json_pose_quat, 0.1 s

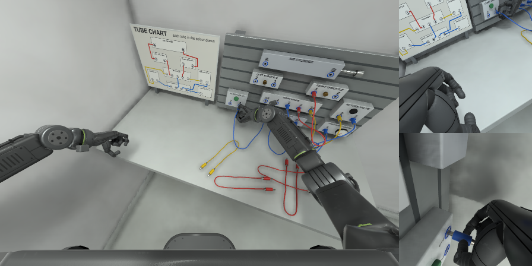R 703 -191 87, 79 61 0, 0 -1 -100, 1, tips 15 29 90, 16 49 92, 6 38 52, -9 36 47, -18 35 43. L 436 291 121, -15 -34 -93, -92 40 0, 14, tips 14 -21 90, 14 -59 91, 5 -37 62, -8 -34 56, -18 -33 51. Base. Head 0 52. Camera 129 1 613, 62 0 -78, 0 -100 0
{"right": {"position": [0.703, -0.191, 0.087], "rotation": [0.634, -0.637, 0.308, -0.312], "gripper": 0.001, "thumb": [0.015, 0.029, 0.090], "index": [0.016, 0.049, 0.092], "middle": [0.006, 0.038, 0.052], "ring": [-0.009, 0.036, 0.047], "little": [-0.018, 0.035, 0.043]}, "left": {"position": [0.436, 0.291, 0.121], "rotation": [0.160, 0.537, -0.822, 0.104], "gripper": 0.014, "thumb": [0.014, -0.021, 0.090], "index": [0.014, -0.059, 0.091], "middle": [0.005, -0.037, 0.062], "ring": [-0.008, -0.034, 0.056], "little": [-0.018, -0.033, 0.051]}, "base": [0.000, 0.000, 0.000], "head": [-0.001, 0.900]}

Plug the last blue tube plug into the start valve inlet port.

{"right": {"position": [0.704, -0.192, 0.088], "rotation": [0.634, -0.637, 0.308, -0.313], "thumb": [0.018, 0.049, 0.078], "index": [0.020, 0.030, 0.078], "little": [-0.018, 0.034, 0.044]}, "head": [-0.002, 0.897]}
